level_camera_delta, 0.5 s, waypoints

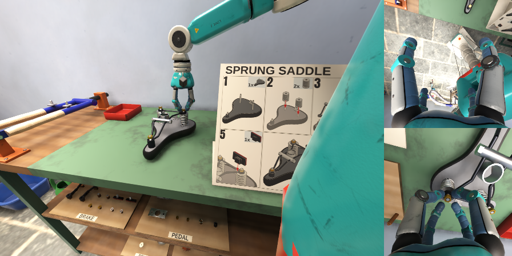R -33 166 474, 0 100 0, -76 0 65, 22, tips 0 -17 123, 18 0 123, 0 18 123, -18 0 123. L -252 -248 142, 0 100 0, 66 0 75, 126, tips 0 73 123, 73 0 123, 0 -73 123, -73 0 123. Base. Head -49 29. Camera 277, 0 48 88, 100 0 0

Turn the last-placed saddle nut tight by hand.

R500505500500500500488t500507501i493500500m500494500r503500500 B500500500
